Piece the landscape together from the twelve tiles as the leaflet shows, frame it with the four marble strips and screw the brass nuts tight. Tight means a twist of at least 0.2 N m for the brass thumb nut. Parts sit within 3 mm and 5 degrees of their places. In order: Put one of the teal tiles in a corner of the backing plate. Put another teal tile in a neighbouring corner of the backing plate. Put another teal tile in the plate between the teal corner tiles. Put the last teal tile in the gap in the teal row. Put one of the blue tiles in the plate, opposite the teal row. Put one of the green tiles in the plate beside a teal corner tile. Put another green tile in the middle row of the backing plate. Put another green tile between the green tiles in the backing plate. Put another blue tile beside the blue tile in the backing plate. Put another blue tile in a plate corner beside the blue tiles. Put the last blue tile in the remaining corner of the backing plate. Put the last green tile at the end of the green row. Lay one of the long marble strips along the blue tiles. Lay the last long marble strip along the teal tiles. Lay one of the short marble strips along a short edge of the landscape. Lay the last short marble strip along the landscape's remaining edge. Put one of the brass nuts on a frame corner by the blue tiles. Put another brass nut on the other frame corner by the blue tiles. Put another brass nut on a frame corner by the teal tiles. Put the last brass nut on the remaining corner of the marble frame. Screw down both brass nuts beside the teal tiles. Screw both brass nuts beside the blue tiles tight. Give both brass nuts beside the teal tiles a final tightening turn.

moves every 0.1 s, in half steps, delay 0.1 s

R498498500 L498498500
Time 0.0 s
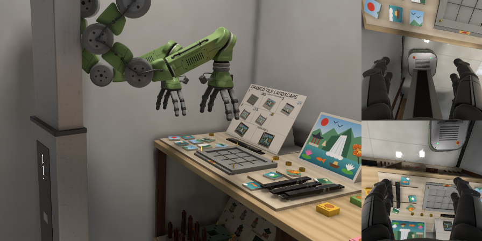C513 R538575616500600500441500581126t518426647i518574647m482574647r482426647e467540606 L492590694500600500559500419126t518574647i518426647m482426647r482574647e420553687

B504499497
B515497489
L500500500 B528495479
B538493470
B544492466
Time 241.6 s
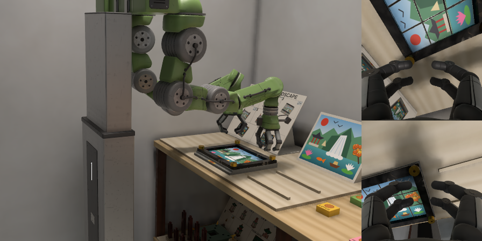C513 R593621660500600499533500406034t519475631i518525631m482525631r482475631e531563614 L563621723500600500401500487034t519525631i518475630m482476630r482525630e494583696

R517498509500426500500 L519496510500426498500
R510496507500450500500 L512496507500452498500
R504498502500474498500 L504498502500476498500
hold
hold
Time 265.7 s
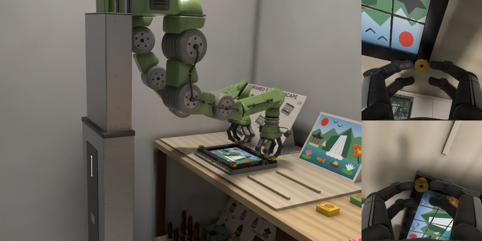C513 R597633668500600500439500420028t518478631i518522631m482522630r482478630e536570620 L573633724500600500426500568028t519522631i518478631m482478631r482522630e502586698

R493498481500388500500 L481498507500386500500
R497500482500388500500 L482500503500386500500
R499500482500388500500 L482498499502386500500
R503498482500388500500e502480494 L482498495502384500500
R507498485500386498500e506476496 L483500489500384500500
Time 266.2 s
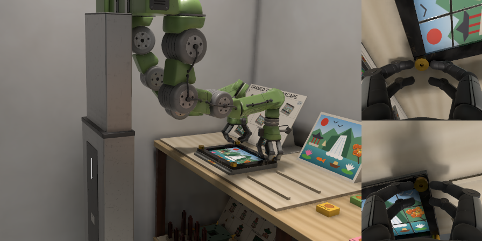C513 R596634663500600500538501407028t518478631i518522631m482522630r482478630e534567617 L569633725500600500405500468028t519522631i518478631m482478631r482522630e499588698

R509500487500386500500 L485500487500386500500
R511498489500396500500 L487498487500394500500
R508496495500434500500 L493498491500432500500
hold
L498498500500496500500
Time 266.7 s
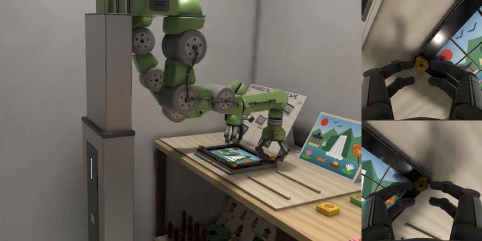C513 R598633661499600500594501465028t518478631i518522631m482522630r482478630e536562617 L566633723500600500460500408028t519522631i518478631m482478631r482522630e496591696

L498498500
hold
Rt500503500i500497500m500497500r500502500 Lt500497500i500503500m500503500r500497500
Rt500505500i500495500m500495500r500504500 Lt500495500i500505500m500505500r500495500
R498500500500504500500i500495500r500504500 L498498500500504500500i500505500m500505500r500495500
R496498500500520500500t500499499i500498500m500495500r500504500 L500498502500522500500t500501500i500501500m500502500r500498500
R492498501500542500500t500500499i500498499m500499500r500501500 L502500504500542500500t500499498i500504497m500503498r500498498
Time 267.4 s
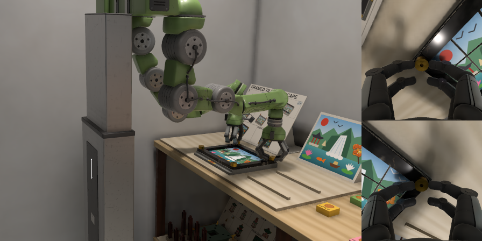C513 R598633661499600500593501463022t518481631i518519631m482518630r482481630e536563617 L566633723500600500459500409023t519519631i518480631m482482631r482518630e497590696

R490500505500574500500t500503498i500494497m500496498r500504498 L505500508500572500500t500496497i500508495m500506496r500494496
R487500511500602500500t500507497i500490495m500493496r500507496 L509498509500598500500t500494497i500511494m500508495r500492495
R487498513500614500500i500489495m500492496r500508496 L512496507500608500500i500510496m500506497r500494497
R489498513500618500500t500508497i500488495m500493497r500507497 L514496505500612500500t499493498i500511496m500505499r500495499
R493498515500620500500 L514496501500612500500
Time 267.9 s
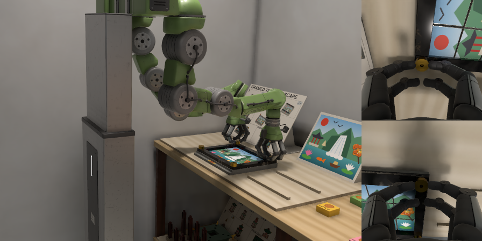C513 R596633663500600500546500411020t518482630i518518630m482511627r482489627e534566617 L568634725499600500410499456021t519518629i518482630m482490626r482510626e499589698

R497498518500618500500r500502500 L514496497500612500500
R503498516500618500500m500499500 L514498495498612500500
R505498514500618500500t501506497i500490496m500501501r500499501e513508513 L513498491498612500500t501495497i500509496m500499501r500501501
R509498513500618500500t501505498i500492497m500503502r500497502e515504513 L511498489500612498500t501496498i500507497m500497502r500503502e508492499
R511498511500618500500t500504498i500493497m500504502r500496502e517504513 L509498487500612498500t500497498i500506498m500496502r500504502e506498496
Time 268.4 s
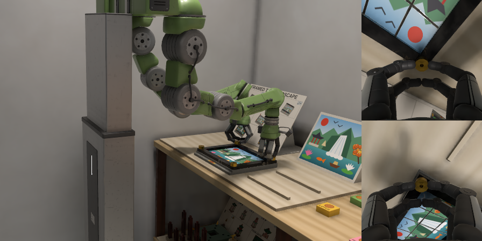C513 R597633668500600500442500419020t518482631i518518631m482507626r482492626e536570620 L573633725499600500417499555020t518518631i518482631m482492626r482508626e502586698

R514498505500618500500t500503499i500494498m500505502r500495502 L505498482500610500500t500498499i500505498m500495502r500505502e506500496
R516498503500616500500t500502499i500495498m500504502r500496502 L503498482500610500500i500504499e504498494
R516498499500618500500 L499498482500612500500i500504498e500498494
R516498495500618500500t500504498i500494497m500500501r500500501 L495498482500612500500t500496498i500506498m500501500r500499500e496500494
R515500491500618500500i500493497m500498499r500502499 L491498483500612500500t500495498i500508497m500503499r500497499e494502494
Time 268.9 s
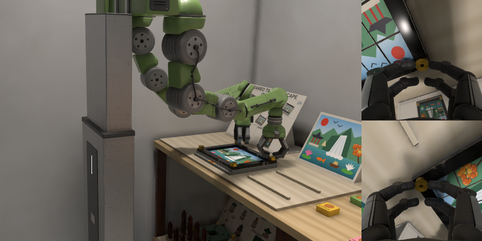C513 R601633670500600500401500514021t519481631i518518631m482513629r482486629e539572622 L575633721500600500505500600022t519519631i518482631m482487629r482513629e503585697

R513500487500618500500t500505498i500492497 L489498485500612500500t500494497i500509496m500504498r500496498e492502493
R509498485500618500500i500491496m500498498r500502498 L487498487500612500500e490502493
R507498483500618500500m500498499r500502499 L485498489500612500500m500501499e490504495
R503498482500618500500 L483498493500612500500i500508496r500500501e490504497
R500498480500618500500 L480498494500612500500t500495498i500507497m500499501r500501501e488504497
